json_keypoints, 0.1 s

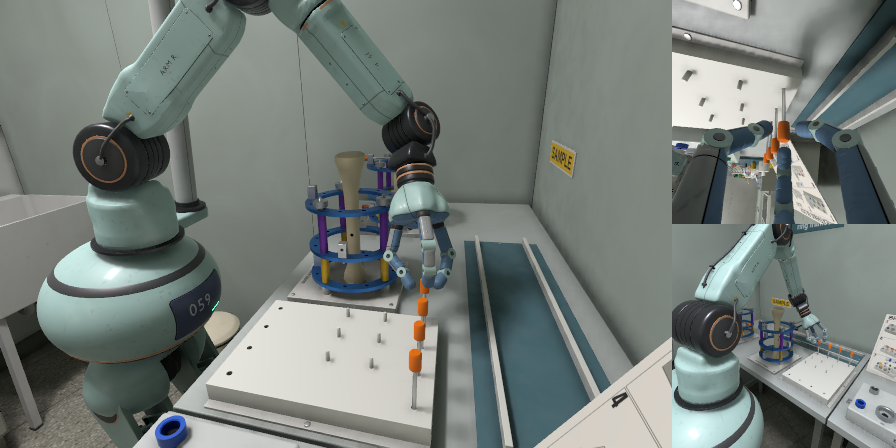R 532 -28 80, 15 -55 -82, 94 -18 29, 30, tips 0 -23 146, 20 12 146, -20 12 146. Base. Camera 560 -535 349, -29 90 -33, 96 29 -6
{"arm": {"points": [513.6, 38.2, 179.0, 507.9, -23.1, 72.9, 555.3, -32.1, 87.5], "thumb": [0.0, -23.4, 146.4], "index": [19.6, 12.0, 146.4], "middle": [-20.0, 11.6, 146.5]}, "base": [0.0, 0.0, 0.000]}

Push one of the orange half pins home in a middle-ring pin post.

{"arm": {"points": [513.6, 38.2, 179.1, 517.6, -24.9, 76.1, 545.5, -30.1, 84.6], "thumb": [0.0, -12.4, 146.4], "index": [9.6, 6.0, 146.4], "middle": [-10.0, 5.7, 146.5]}}
